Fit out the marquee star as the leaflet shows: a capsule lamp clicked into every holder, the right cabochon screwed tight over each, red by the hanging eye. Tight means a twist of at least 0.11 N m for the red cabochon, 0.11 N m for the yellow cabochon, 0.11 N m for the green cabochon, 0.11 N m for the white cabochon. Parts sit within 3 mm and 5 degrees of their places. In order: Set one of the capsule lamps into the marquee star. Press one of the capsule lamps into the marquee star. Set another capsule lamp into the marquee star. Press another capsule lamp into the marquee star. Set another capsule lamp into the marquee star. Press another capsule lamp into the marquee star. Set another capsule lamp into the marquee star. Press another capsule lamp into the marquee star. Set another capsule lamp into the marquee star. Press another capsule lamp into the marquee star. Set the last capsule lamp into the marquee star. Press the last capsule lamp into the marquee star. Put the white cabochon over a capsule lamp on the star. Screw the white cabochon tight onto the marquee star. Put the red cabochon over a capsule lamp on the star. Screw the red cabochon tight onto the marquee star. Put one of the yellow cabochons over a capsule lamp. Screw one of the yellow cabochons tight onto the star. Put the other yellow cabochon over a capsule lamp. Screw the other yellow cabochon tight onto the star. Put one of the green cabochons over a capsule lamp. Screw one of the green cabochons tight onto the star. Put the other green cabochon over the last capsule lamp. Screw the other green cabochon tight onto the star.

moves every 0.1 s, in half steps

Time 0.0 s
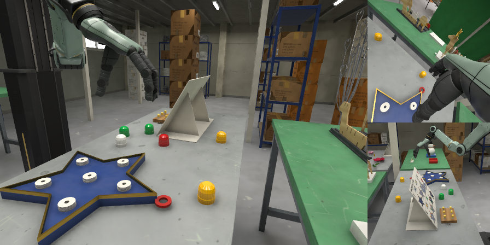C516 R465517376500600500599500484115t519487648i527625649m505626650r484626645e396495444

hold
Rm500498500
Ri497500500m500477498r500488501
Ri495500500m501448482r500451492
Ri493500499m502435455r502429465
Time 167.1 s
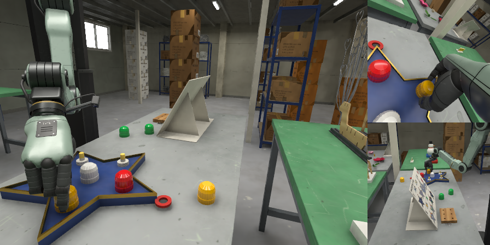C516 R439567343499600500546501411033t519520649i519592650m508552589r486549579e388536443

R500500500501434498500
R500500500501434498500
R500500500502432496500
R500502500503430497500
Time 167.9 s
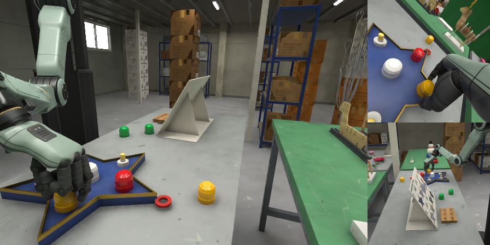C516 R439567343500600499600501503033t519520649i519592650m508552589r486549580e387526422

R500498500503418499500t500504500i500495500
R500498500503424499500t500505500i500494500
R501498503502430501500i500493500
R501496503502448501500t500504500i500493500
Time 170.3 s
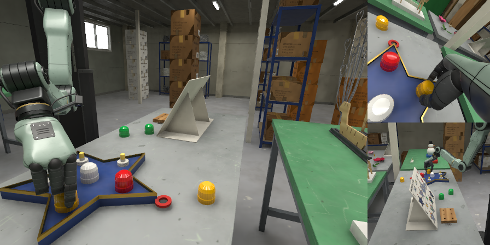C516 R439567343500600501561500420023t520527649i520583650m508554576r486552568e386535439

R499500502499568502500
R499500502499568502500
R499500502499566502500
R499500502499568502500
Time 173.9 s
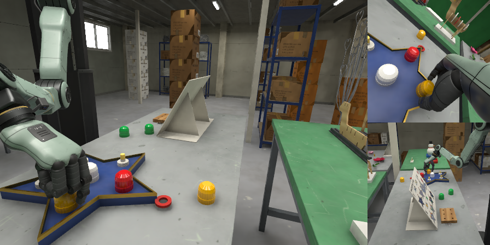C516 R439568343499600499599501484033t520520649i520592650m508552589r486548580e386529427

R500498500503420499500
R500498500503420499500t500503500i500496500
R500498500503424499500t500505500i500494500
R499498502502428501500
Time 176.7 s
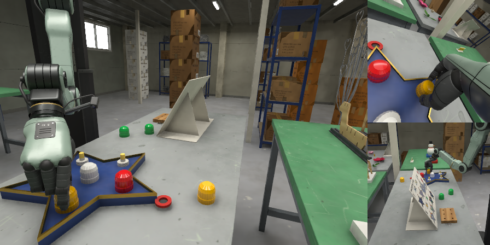C516 R439568343501600500534500406023t520526649i520584650m508554576r486551567e388536443

R500500500499564502500
R500500500499564502500
R500500500501566503500
R500500500501570503500
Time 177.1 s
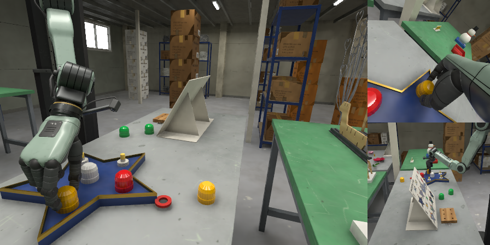C516 R439568343501600500484500401023t518526649i520584650m508554576r486551567e393535444

R500500500501572503500
R500498500501568503500
R502498501501556503500t506513498r500501500
R502498501499540502500
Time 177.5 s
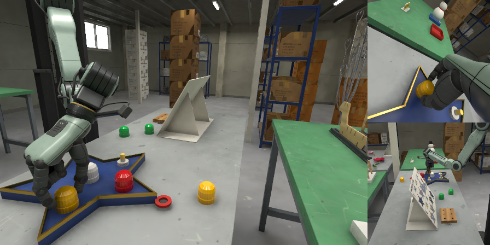C516 R439568343500600500441500419023t516527648i521583650m508554576r486552567e402531438

hold
R499498502502504501500
hold
hold
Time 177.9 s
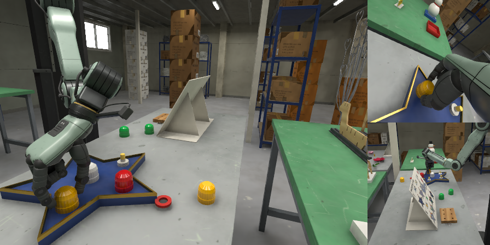C516 R438568343500600500438500422023t517527649i521583650m508554576r486552567e403530436

R500498500500514500500t507512498
R500498500500526500500
R502500501500526500500
R502500501500522500500
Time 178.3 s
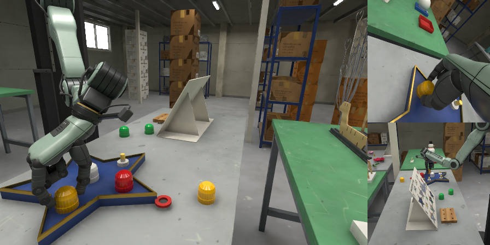C516 R439568343500600500426500432023t517527649i521583650m508554576r486552567e406527434

R499500502
R499500502501506503500t509513498i500489498
hold
R499500502500502500500
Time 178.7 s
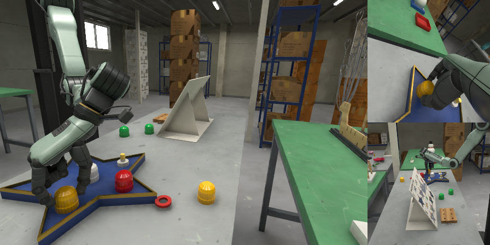C516 R439568343499600500424500435023t517527649i521583650m508554576r486552567e407526433

hold
hold
R500498500t507509499i500491498
R500494500t502503500i500497500
R500478500t500499500i500501500
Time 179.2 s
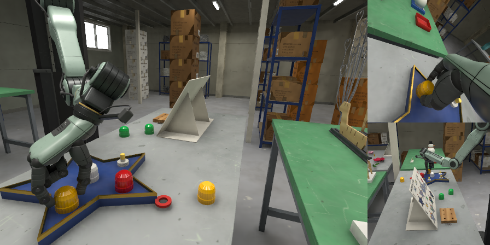C516 R438568343500600500424500435024t517526649i521584651m508554576r486552567e407526433

R504460502
R520446504500494500500t499500500i500501500
R542444509500482500500t500499500
R570462514500468500500t500496500i499504500m500499506r500498505
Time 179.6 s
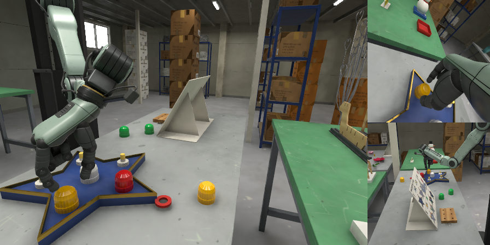C516 R443557344500600500428500430025t517525649i521585651m508554576r486552567e410525432

R593482517502456501500t501493500i499507499m500498508r500499506
R598492519500448500500t502491500i499510499m500498509r500499506
R594496519501446498500t502494500m500500508r500499506
R588498517501446498500m500501506r500499505
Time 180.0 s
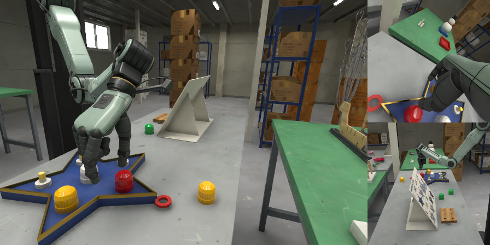C516 R464554349499600501459500409037t519517649i520595650m508551585r486550574e415524435

R584500516499444497500r500498505
R582502517499444497500
R580502516501444498500m500500501r500499502
R583500515501444498500
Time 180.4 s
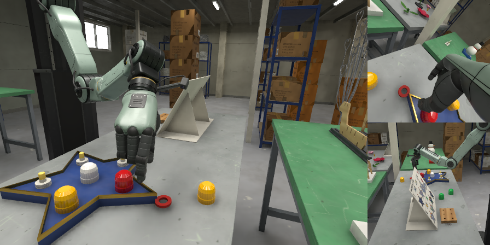C516 R482554352499600500501500400039t520516649i520596650m508552589r486548579e417523437

R584502516499444497500
R588504517499444497500t500501500
R593506517502446496500
R593512517502452496500
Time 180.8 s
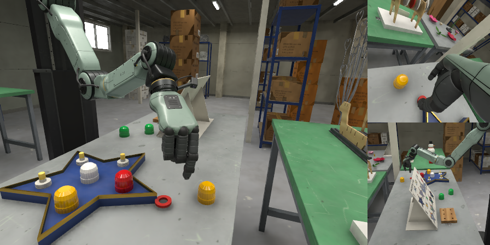C516 R502555356499600500542501409039t520516649i520596650m508552590r486548580e422520435

R584518516499458497500
R560524512499472497500
R534526508502484496500
R512518503
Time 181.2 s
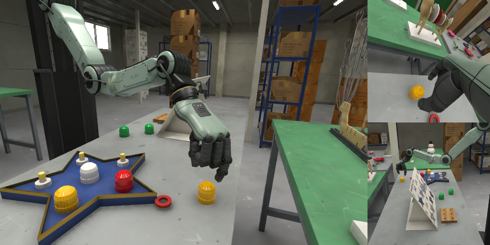C516 R516560360499600500562501422039t520517649i520596650m508552590r486548580e428515433

R501506498499498497500
hold
hold
hold
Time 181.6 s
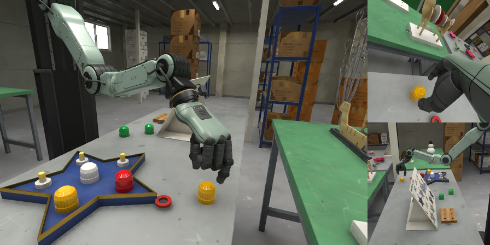C516 R517560359500600500563500422039t520517649i520596650m508552590r486548580e427515433

hold
R500502500
R501502498
hold
R500500500
